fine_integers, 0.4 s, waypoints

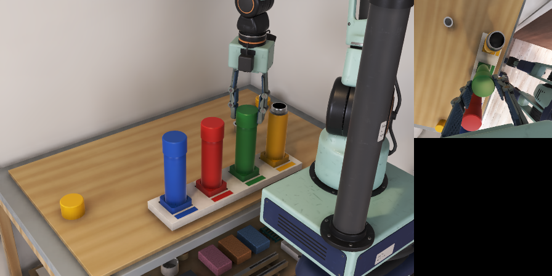R 387 -57 219, 0 1 -100, -85 -52 0, 54. Base. Camera -491 762 864, 67 -53 -52, -61 -79 1
38718,-5728,21859,-27375,15345,71,5429,0,0,0

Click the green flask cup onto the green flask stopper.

38720,-5728,21658,-27369,15347,68,7106,-7,4,1
